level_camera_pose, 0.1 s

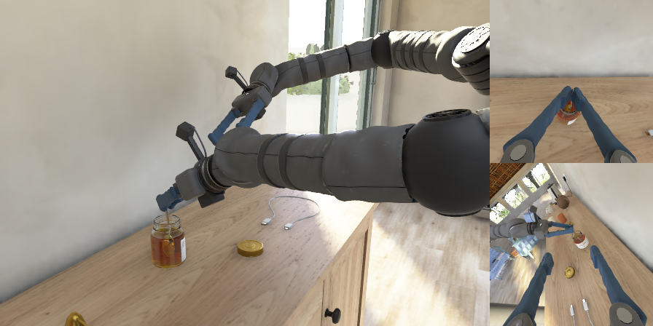R -40 211 1005, -41 43 -80, -73 38 58, 80. L -156 307 796, -63 52 58, 68 -1 74, 1. Camera 445, 0 27 96, 100 0 0
R490553501459543420427538558080 L461577449437552558568499574001

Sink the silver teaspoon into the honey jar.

L461578449437552558568499574000
